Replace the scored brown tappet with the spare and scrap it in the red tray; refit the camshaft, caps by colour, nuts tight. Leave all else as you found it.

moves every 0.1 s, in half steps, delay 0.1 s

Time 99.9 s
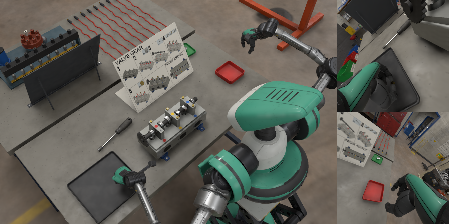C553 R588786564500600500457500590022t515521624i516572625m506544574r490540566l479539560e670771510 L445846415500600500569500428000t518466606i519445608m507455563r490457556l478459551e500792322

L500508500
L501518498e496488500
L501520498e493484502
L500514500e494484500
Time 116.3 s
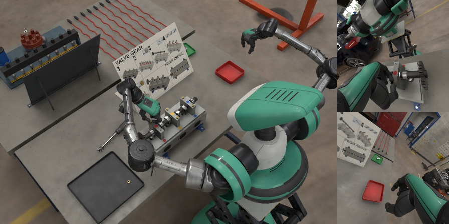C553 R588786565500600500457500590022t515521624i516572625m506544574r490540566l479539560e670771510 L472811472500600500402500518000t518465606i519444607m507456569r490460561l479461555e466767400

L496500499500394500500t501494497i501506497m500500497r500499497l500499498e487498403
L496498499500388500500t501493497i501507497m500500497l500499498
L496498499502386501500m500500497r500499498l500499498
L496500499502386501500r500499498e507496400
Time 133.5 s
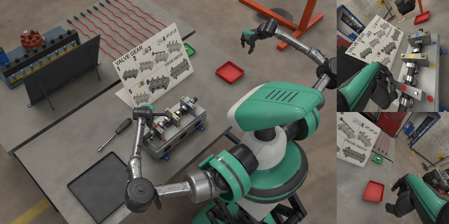C553 R588786564500600500457500590022t515521624i516572625m506544574r490540566l479539560e670772510 L471810471500600499516499401000t517464606i520445608m507455563r490458556l478458551e468763363

L501498496499402502500e498472527
L503498499499396502500
L503498499499390502500e497450576
L503498499499388502500
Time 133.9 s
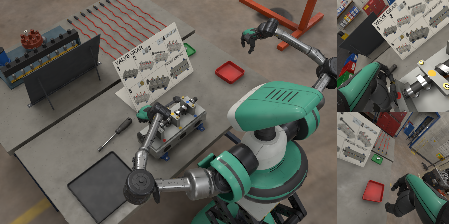C553 R588786564500600500457500590022t515521624i516572625m506544574r490540566l479539560e670771510 L471810471501600500580499439000t517464606i520444608m507455563r490458556l478458551e468756373

L503498499499386504500e508454610
L504498500497386503500
L504498500497386503500e521472610
L504498500497386501500e532466602
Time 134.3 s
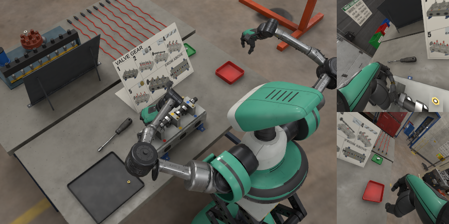C553 R588786564500600500457500590022t515521624i516572625m506544574r490540566l479539560e670771510 L472810471500600501598499518000t517464606i520445608m507455563r490458556l478458551e470748395

L504498500497386501500t502494498i501507496r500499500e542460593
L504498501497386501500t501497499i500503498e546462581
L504498501497388501500t500501500i500500501r500501500e538482570
L504498501500420500500i500499500r500501500
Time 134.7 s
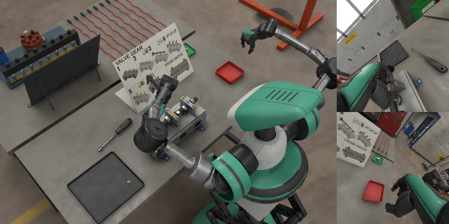C553 R588786564500600500457500591022t515521624i516572625m506544574r490540566l479539560e670771510 L472810471500600500552500585000t517465606i519444608m507455563r490458556l478458551e479742412

Lt500502500i500499500e509498516
L498500499500526500500t500502500i500498499e509480493
L499498497500578500500t500504500i500496499
L499496497500606500500t500504501i499494500m500501505r500500503l501502504
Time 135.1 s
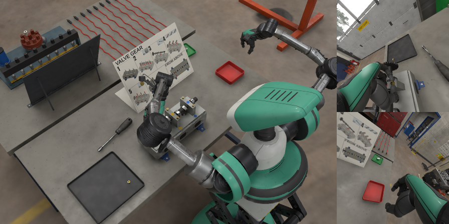C553 R588786564500600500457500590022t515521624i516572625m506544574r490540566l479539560e670771510 L472811471500600500554500584003t517467606i520442608m507455563r490458556l478458551e480740413

L498496499500612500500t500502500i498496500m500501506r500501503l500501503
L496498499500612500500t501500500m499500506r500501507l501502505
L496500499500612500500m499500506l500500503e476508405
L498500499500614500500m500501505l500500503e467536394
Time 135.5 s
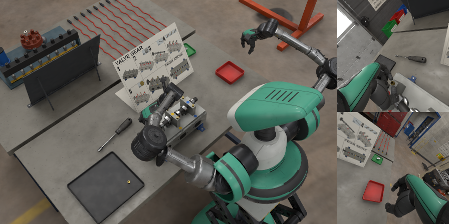C553 R588786564500600500457500590022t515521624i516572625m506544574r490540566l479539560e670771510 L471810471500600500600500507008t517469606i518437608m506456570r490460563l478460556e475739393

L497498501500614500500r500500502l500500502
L497498501503612499500m500500502r500500502
L497500501503612499500r500500502l501500501
L497500501503606499500l501500501e496554419
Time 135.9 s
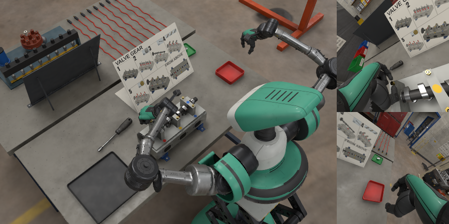C553 R588786564500600500457500590022t515521624i516572625m506544574r490540566l479539560e670771510 L471810471500600499572499430007t518469606i518437608m506457574r490460565l478460558e469751371

L497500501503600499500
L497498503503594499500l500501501
L497500503503590499500
L499500504501590496500e490534505
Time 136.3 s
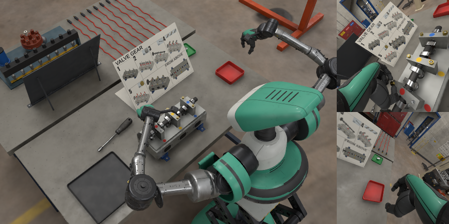C553 R588786564500600500457500590022t515521624i516572625m506544574r490540566l479539560e670771510 L471810471498600499509499400007t518469606i518437608m506457574r490460566l479461559e469759363

L499500502501594496500e485538524
L500500500501600498500
L502500501501604498500
L503500503499608497500
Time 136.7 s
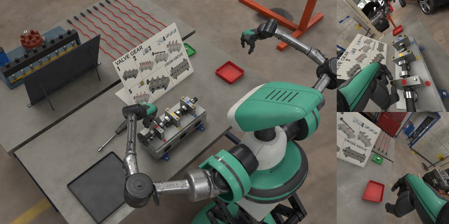C553 R588786564500600500457500590022t515521624i516572625m506544574r490540566l479539560e670771510 L471810472498600500440499420007t518469606i518437608m506457574r490460566l478461559e466764372

L503500503499612497500t500495500i501505500e491500597
L504500501499614497500
L504500500499614497500i501505500
L504500500498612499500t500501500i500505500e515496604
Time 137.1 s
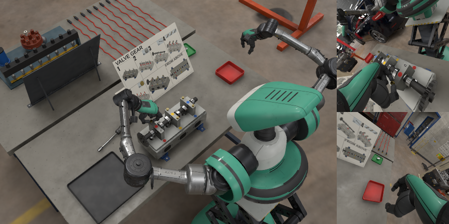C553 R588786564500600500457500591022t515521624i516572625m506544574r490540566l479539560e670771510 L472810472499600501400499491001t518465606i519441608m506457574r490460566l478461559e465765393

L504498500498584499500t500504500i500505500
L504498500496540499500t500502500i500501500
L501500498t500497498i501503497m500500499r500500499l501500499
Lt500493497i501505496m500500497r500500497l501500497
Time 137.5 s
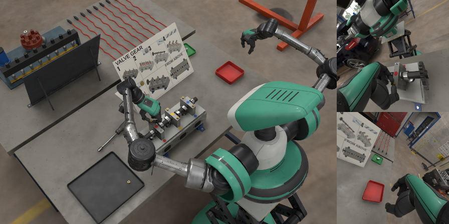C553 R588786564500600500457500590022t515521624i516572625m506544574r490540566l479539560e670771510 L472810472500600500404500529002t518467606i519444608m506457574r490460566l479461559e467765403

Lt501493497i501506496
Lt501493498i501507497m500500497r500500497l501500497
Lm500500497r500500497l501499497
Lt501493497m500500497
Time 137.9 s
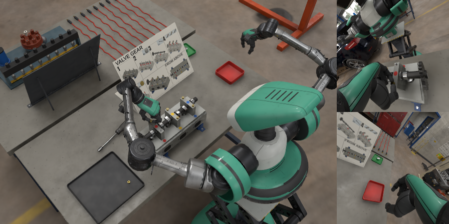C553 R588786564500600500457500590022t515521624i516572625m506544574r490540566l479539560e670771510 L472810472500600500404500529000t518465606i519444608m506456570r490460562l479461555e467765403

Li502507496m500500497r500500497l500500498
Lm500500497l500500498
Lm500500497r500499497
hold
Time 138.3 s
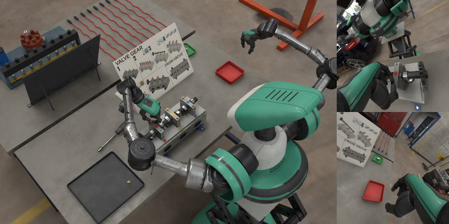C553 R588786564500600500457500591022t515521624i516572625m506544574r490540566l479539560e670771510 L472810472500600500404500528000t518465606i520444608m506456566r490460559l479460553e467765403

L499498497500490500500m500500497r500499498l500499499
L498498499501450503500
L496498499501408503500e485496420
L496498499500390500500m500499499r499499499l500499499
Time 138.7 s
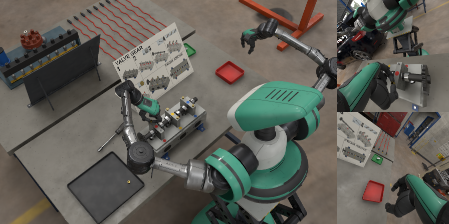C553 R588786565500600500457500590022t515521624i516572625m506544574r490540566l479539560e670771510 L472810472499600500400499494000t517465606i520444608m506456563r490459557l479459552e466765394

L497498497501386498500
L497498497503386499500e502500392
L497498497502388501500
L497498497502392501500
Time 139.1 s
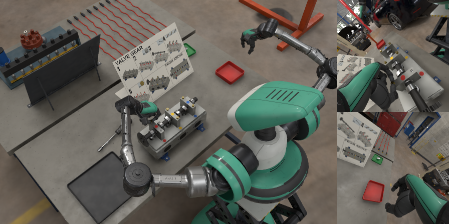C553 R588786564500600500457500590022t515521624i516572625m506544574r490540566l479539560e670771510 L471810472499600499430499429000t517465606i520444608m506455562r490458556l478459551e465765378

L497498497502398501500
L500498496502402501500e515490454
L500498496502404501500
L500498496502404501500
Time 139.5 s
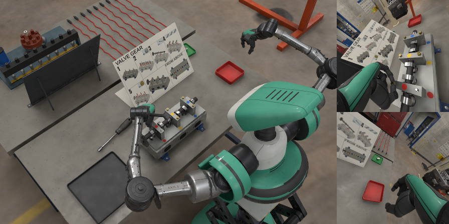C553 R588786564500600500457500591022t515521624i516572625m506544574r490540566l479539560e670771510 L471810472499600499497499400000t517465606i520444608m506455562r490458556l478459551e468763364

L501498496500404500500
L501498496500400500500e497466535
L503498497499394502500
L503498497499388502500
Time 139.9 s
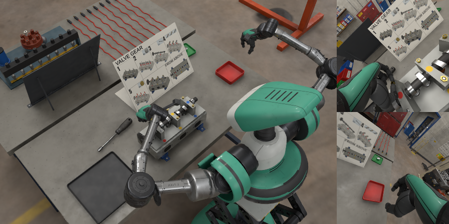C553 R588786564500600500457500590022t515521624i516572625m506544574r490540566l479539560e670771510 L471810471501600500571500430000t518465606i520444608m506455562r490458556l478459551e468757370

L503498497499386502500e505450602
L503498497499386502500t502493497i500508496r500499499
L505498498497386501500e518464611
L504498500497386501500e524474607
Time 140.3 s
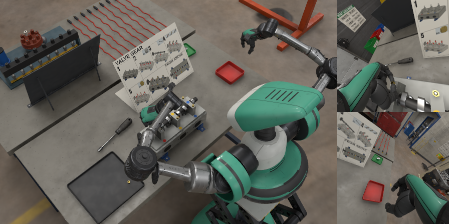C553 R588786564500600500457500590022t515521624i516572625m506544574r490540566l479539560e670771510 L471810471501600501600500496000t518465606i520444608m506455562r490457556l478459551e469750386

L504500500497388501500e536466599
L504500500497386501500t501495498i500506497e541466586
L504498500497386501500t500498499i500502499e540474575
L504498501498398499500t500501500i501499500e533486559
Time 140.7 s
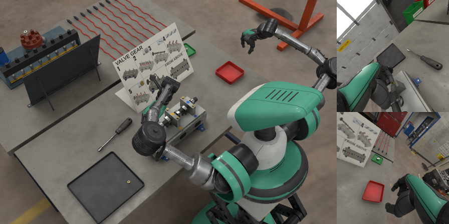C553 R588786564500600500457500591022t515521624i516572625m506544574r490540566l479539560e670771510 L472810471500600500570500572000t519465606i519444608m506455562r490457556l478459551e476743406

L502498501500438500500t500501500i501498500
L500498500500490500500t500502500i500498500e510490508
L499500497500546500500t500503500i499498500e506478483
L499498497500586500500t500505500i499496500
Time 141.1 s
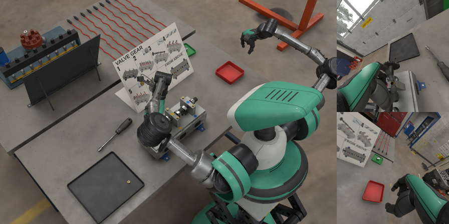C553 R588786564500600500457500590022t515521624i516572625m506544574r490540566l479539560e670771510 L472810471500600500545500589003t518467606i519442608m506455562r490457556l478459551e480741413

L499498497500604500500t500503500i500495500m500501503r500501502l500501501
L496498499500608500500t499500500i500496499m500501506r501503503l501502505
L496498499500606500500m500500507r500502506l501502505
L498498499501606498500i499500500m500500506r500501504l501502504
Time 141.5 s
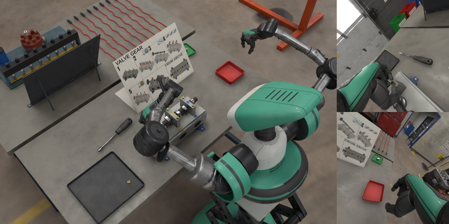C553 R588786564500600500457500590022t515521624i516572625m506544574r490540566l479539560e670771510 L472810471500600500594500534008t518470606i519437608m506457567r490459558l478460554e478738402

L498500499501606498500m500500505l500500504e466540397
L497500501503606499500m500500504r500500502
L497500501503606499500r500500502l500500503
L497498501503606499500r500500502
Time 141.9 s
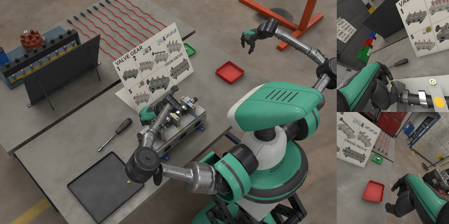C553 R588786564500600500457500590022t515521624i516572625m506544574r490540566l479539560e670771510 L471810471500600499586499448007t517469606i518437608m506456573r490460563l478461559e470748376

L497500501503604499500r500500502
L499500502503602499500r500500502
L499500502503598499500r500500502
L497500503503592499500i500501500
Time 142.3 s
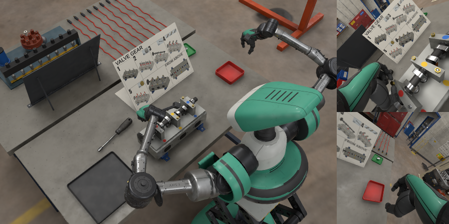C553 R588786564500600500457500590022t515521624i516572625m506544574r490540566l479539560e670771510 L471810471499600499526499404007t517469606i518437608m506456574r490460565l478461560e469759363

L497500503501590498500t500495500i500505500
L499500502501592498500e486528525
L501500503501596496500i501505500
L499500502500600496500t500501501i501505500
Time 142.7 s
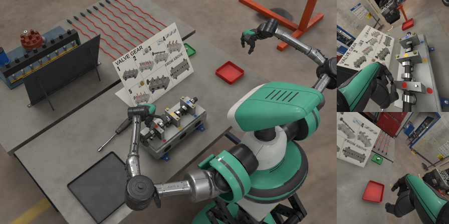C553 R588786564500600500457500590022t515521624i516572625m506544574r490540566l479539560e670771510 L471810471498600500459499409001t517465606i518441608m506456574r490460566l478461560e467764367

L501498503501584496500t500503500i500501499
L502500501501546498500t500500499i500503498r500500499l500499499
Lt501496497i501505496m500500497r500500497l501500497
L501498498t501494497i501506497l501499497
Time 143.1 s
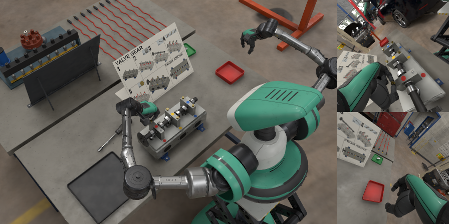C553 R588786565500600500457500590022t515521624i516572625m506544574r490540566l479539560e670771510 L471810472499600500427500431001t518466606i518443608m506456573r490460565l479461559e465765375

Lt500497498i501504497m500500497r500500497
L500500500500484500500t500496499i501506498m500500497r500500497l501500497
L499500497500450500500i501505498m500500497l500500498e506494462
L497498497500424500500m500500497r500500497l500500498
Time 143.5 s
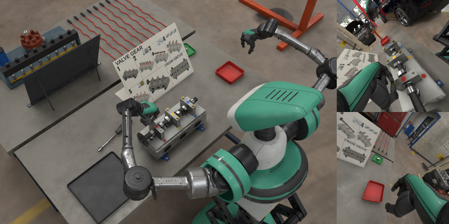C553 R588786565500600500457500590022t515521624i516572625m506544574r490540566l479539560e670771510 L471810472499600500440499420000t517465605i519444608m507456569r490460561l479461555e466764372

L498498495500414500500m500500497r500499497l500500498
L500500496500412500500i501506497m500500497l500499498
L501500498500412500500m500500497r500499498l500499498
L501498498500412500500m500500497r500499498l500499498e507484486
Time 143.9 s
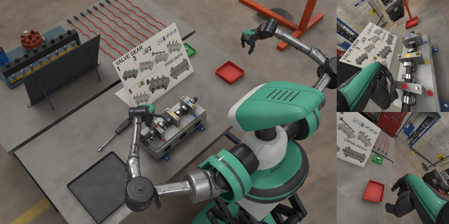C553 R588786564500600500457500590022t515521624i516572625m506544574r490540566l479539560e670770510 L471810472500600499499499400000t517465606i519443608m507456565r490459558l479460553e468763363

L501498496502412501500m500499498
L501498496499412502500r499499499l500499499
L501498496499412502500r499499499
L501498496499412502500e498460557
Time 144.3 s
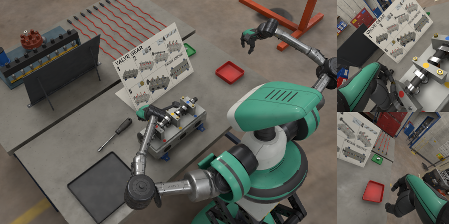C553 R588786565500600500457500591022t515521624i516572625m506544574r490540566l479539560e670771510 L471810471500600500560500420000t517465606i519444608m507455563r490458556l478459551e468759367

L501498496499412502500
L503500497499412502500
L503500499499412502500e506462586
L503500499497412501500
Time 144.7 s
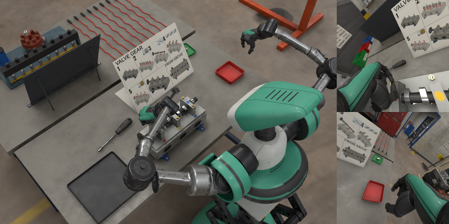C553 R588786564500600500457500590022t515521624i516572625m506544574r490540566l479539560e670771510 L471809471500600501593500464000t517465606i519444608m507455563r490458556l478458551e468753378

L503498497497412501500
L504500500498412499500e517482581
L504500500498414499500e523480577
L504500500499414502500e529474571
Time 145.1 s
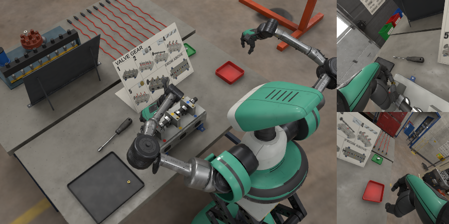C553 R588786564500600500457500591022t515521624i516572625m506544574r490540566l479539560e670771510 L472810471500600500596500528000t517465606i519444608m507455563r490458556l478458551e471748395

L504500500499414502500e534470564
L504500501498414499500e536472558
L502500501500412500500e530486552
L502498501500430500500e520494533
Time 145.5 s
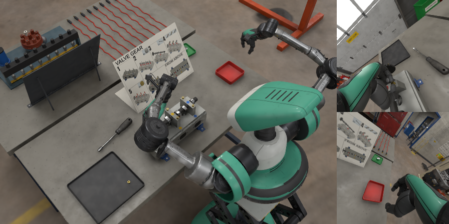C553 R588786564500600500457500591022t515521624i516572625m506544574r490540566l479539560e670771510 L472810471500600500559500580000t518465606i519444608m507455563r490458556l478458551e477742409

L500498500500464500500
L500498500
hold
hold
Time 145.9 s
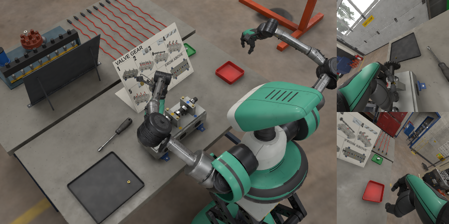C553 R588786564500600500457500590022t515521624i516572625m506544574r490540566l479539560e670771510 L472810471500600500538500592000t517465606i519444608m507455563r490458556l478458551e480741414

L500496500
L500492500
L500486500
L501480498
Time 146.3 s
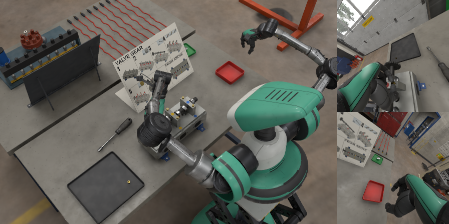C553 R588786564500600500457500590022t515521624i516572625m506544574r490540566l479539560e670771510 L472809471500600500538500592000t517465606i519444608m507455563r490458556l478458551e480741413

L496472492
L492470482500506500500e510470480
L478476457500534500500e505458446
L466484432500564500500e487468403
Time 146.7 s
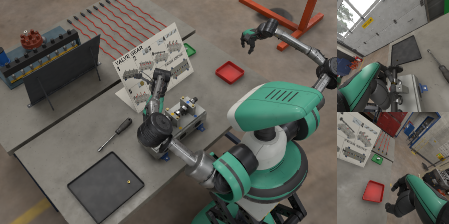C553 R588786565500600500457500590022t515521624i516572625m506544574r490540566l479539560e670771510 L470803467500600500548500588000t517465606i519444608m507455563r490458556l478458551e481735407

L456492411500578500500e467500366
L451496403500582500500
L448500399498584499500
L449500402498582499500
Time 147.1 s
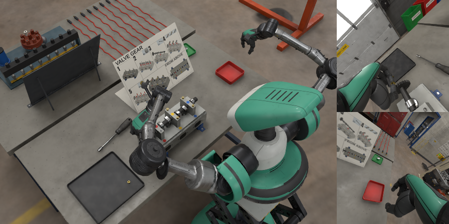C553 R588786564500600500457500590022t515521624i516572625m506544574r490540566l479539560e670771510 L459801447500600500589500545000t517465606i519444608m507455563r490458556l478458551e474740374

L458508414500574500500
L465514427500568500500
L466524436499566502500
L466540438499566502500e548682405
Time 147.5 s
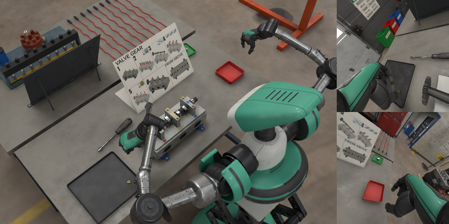C553 R588786564500600500457500590022t515521624i516572625m506544574r490540566l479539560e670771510 L452803432501600501600499500000t517465606i519444608m507455563r490458556l478458551e475760349

L466556438500568500500e575654419
L467574439499572502500e595604422
L472584449501578503500e594568437
L478594456499564502500e576548458
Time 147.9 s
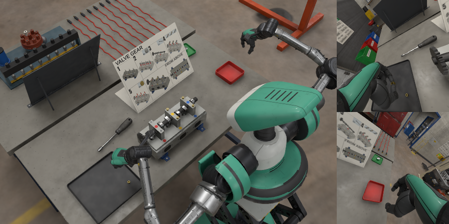C553 R588786564500600500457500590022t515521624i516572625m506544574r490540566l479539560e670771510 L444819418500600500582500443000t517465606i519444608m507455563r490458556l478458551e494795328

L481594465500542500500e555534474
L486588475502522501500e540524485
L491576479
L495562485
